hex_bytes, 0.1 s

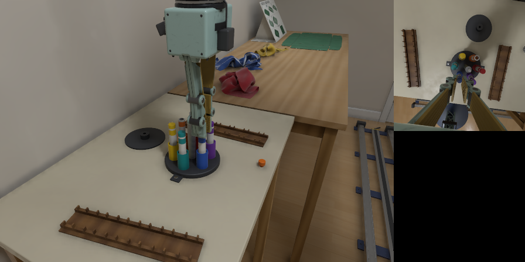R 5 280 506, 0 100 0, 45 0 89, 16. Camera 407, -1 50 86, 100 2 0

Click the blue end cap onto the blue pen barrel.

800800800800800800D8C
